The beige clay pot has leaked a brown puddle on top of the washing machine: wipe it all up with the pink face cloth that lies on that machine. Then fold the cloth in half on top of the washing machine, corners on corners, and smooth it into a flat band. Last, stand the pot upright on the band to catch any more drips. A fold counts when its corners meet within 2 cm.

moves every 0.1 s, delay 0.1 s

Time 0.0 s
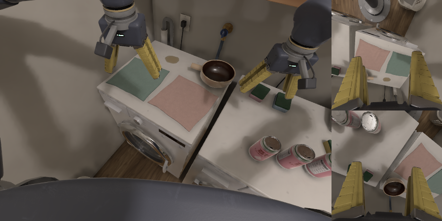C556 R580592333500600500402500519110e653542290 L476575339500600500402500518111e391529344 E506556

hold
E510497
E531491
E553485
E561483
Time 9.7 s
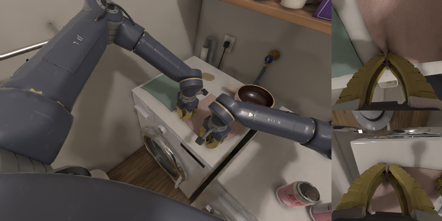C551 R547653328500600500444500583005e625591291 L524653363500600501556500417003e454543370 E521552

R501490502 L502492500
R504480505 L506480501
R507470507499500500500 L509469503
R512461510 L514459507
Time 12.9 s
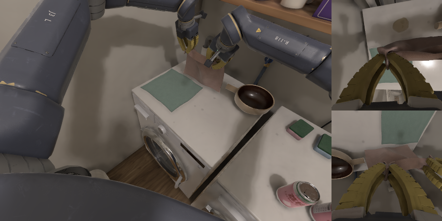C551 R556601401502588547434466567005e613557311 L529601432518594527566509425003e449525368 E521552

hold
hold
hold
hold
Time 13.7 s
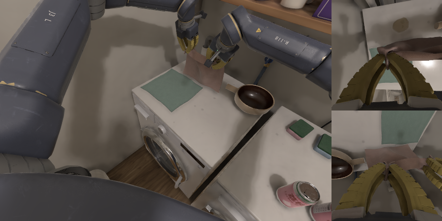C551 R556601401502588547434466567005e613557311 L529601432518594527566509425003e449525368 E521552

hold
hold
hold
hold
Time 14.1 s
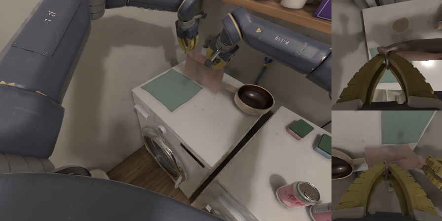C551 R556601401502588547434466567005e613557311 L529601432518594527566509425003e449525368 E521552

hold
hold
hold
hold
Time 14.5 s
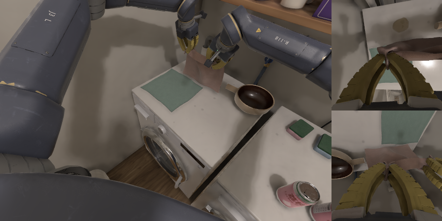C551 R556601401502588547434466567005e613557311 L529601432518594527566509425003e449525368 E521552

hold
hold
hold
hold
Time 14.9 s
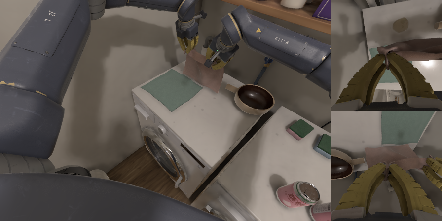C551 R556601401502588547434466567005e613557311 L529601432518594527566509425003e449525368 E521552

hold
hold
hold
hold
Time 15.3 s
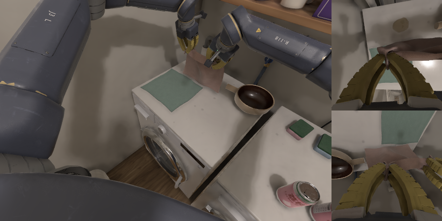C551 R556601401502588547434466567005e613557311 L529601432518594527566509425003e449525368 E521552

hold
hold
R501506503 L501506503501500500500
R502513507501500500500 L503513507502499499500
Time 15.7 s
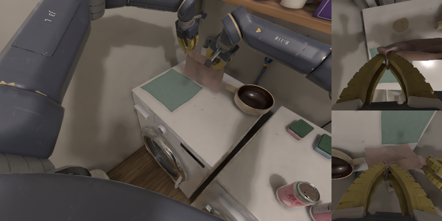C551 R556601402502588547434466567005e613557311 L529602432518594528566509425003e449526369 E521552

R504524513 L505523514504499498500
R507531518502499500500 L507529520506499497500
R511535523 L510534523506500496500
R514535526 L514535526506500496500
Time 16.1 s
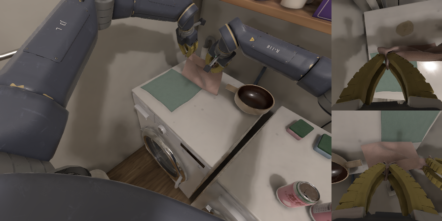C551 R559613409502587549434465566005e610565312 L532613440521592534567512427003e453536370 E521552

R515534527 L516534528506499496500
R517533528 L518533529507499496500
R518532527502501500500 L519532528507500496500
R518529524 L520530524507500496500
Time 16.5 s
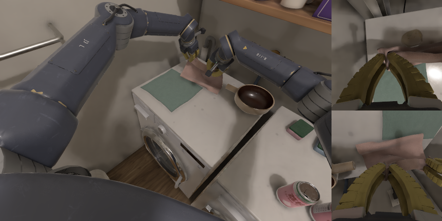C551 R566627421502587549434464566005e602573314 L539628451526588541568514428003e465552369 E521552

R521522514502500500500e493516499 L523523513508500496500
R523512504e506512494 L527515501508500496500
R527503493 L531507490508500496500
R527495489502500500500 L532501484508499496500
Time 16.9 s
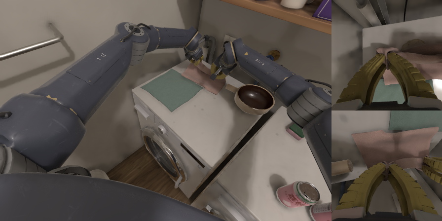C551 R575634423502587550434463566005e603577312 L550635453530582549569517429003e473560367 E521552

R526490492503500500500 L529491489507500496500
R525486499503500500500 L525484499506500496500
R522483509503500500500 L519478512505500497500
R520481516503500500500 L516474519504500498500
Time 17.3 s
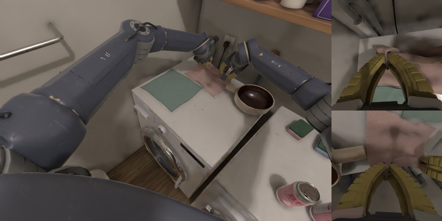C551 R586628422502584554434461564005e611575308 L561629452534575556570520431003e478557366 E521552

R517486516503500499500 L513479520504500498500
R514497513 L511491517504499497500
R510511507500500500500 L508508510505499497500
R507522502498500501500 L506522503506500497500
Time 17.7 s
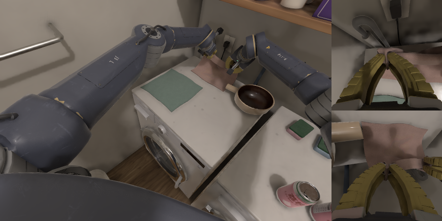C551 R592626428502583555434460563005e608573311 L565625458536571560571521433003e486561362 E521552

R506530499496500500500 L505531498507500496500
R504532499496500500500 L505534497506500496500
R503531499497500500500 L503533498506500497500
R501529500497501500500 L500529500507500497500
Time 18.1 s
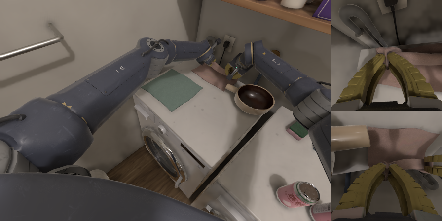C551 R594640427501586551434463565005e603578312 L567638457540564566572524434003e487571360 E521552

R493520506499501499500 L492522506507499497500
R485511513502500498500 L483514512506499497500
R479504519505500498500 L476505517506499498500
R476501520508501498500 L473501518506499499500
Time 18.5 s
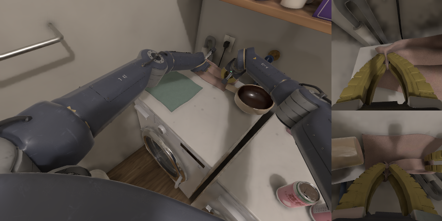C551 R589646432503585552434463565005e591580316 L561645462541556572573527437003e484578360 E521552

R482499514506501498500 L481499512e491499504
R495500505 L493500503500500501500e498495502
R509500493497500501500 L510501491496500502500
R519502482492499502500 L518503483492500503500
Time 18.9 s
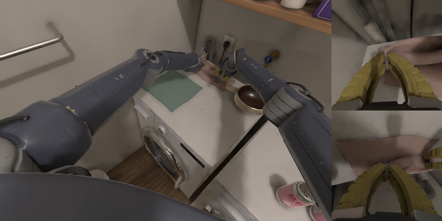C551 R587646433504584553434462565005e588580317 L559645462540557572573527437003e483577360 E521552

R521499478491499502500 L521500479491501503500
R513495480492499503500e522498493 L513495480491501503500
R498485484494500502500 L499487484492500503500
R485477486496500501500 L487478488493500504500
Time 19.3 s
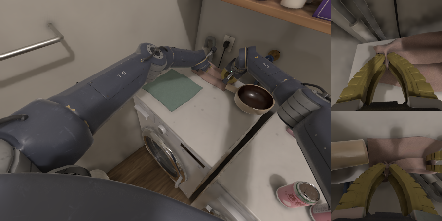C551 R591643426501589545435466568005e598579314 L563643455539566565571523434003e483569362 E521552

R475471487500500499500 L477471491493500503500
R470468487502500499500 L473468491493500503500
R469466484503500500500 L472465488494500503500
R471463482504500500500 L473462484495501503500
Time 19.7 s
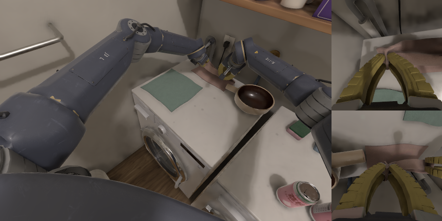C551 R579630420502588548434465567005e607574311 L553630451535572559571521432003e469553368 E521552

R476461477e520484493 L475459479496501502500e465451505
R477457474e518480494 L477457474496500501500
R478456471 L479456471496500502500
R479457470 L479457470496500502500
